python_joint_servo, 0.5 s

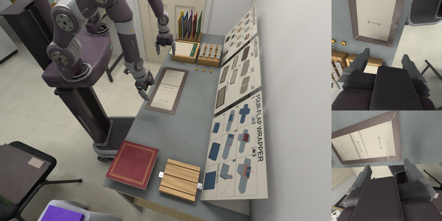R joints 2 33 15 130 -57 -15 72, 371 -150 950, 17 21 -96, -26 -93 -25, 94. L joints 0 33 26 96 2 22 -107, 454 189 951, 4 -1 -100, -96 26 -4, 94. Torso joints 799. Base. Camera 495 -797 1604, -4 61 -79, 100 2 -3
right.servo_j([0.030, 0.577, 0.267, 2.268, -1.000, -0.261, 1.262])
right.gripper.move(0.094)
left.servo_j([0.005, 0.573, 0.461, 1.679, 0.028, 0.389, -1.866])
left.gripper.move(0.094)
torso.move(0.799)
base.move(0.000, 0.000, 0.000)

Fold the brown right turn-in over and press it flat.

right.servo_j([0.015, 0.545, 0.248, 2.317, -1.018, -0.259, 1.294])
left.servo_j([0.008, 0.525, 0.463, 1.722, 0.028, 0.401, -1.868])
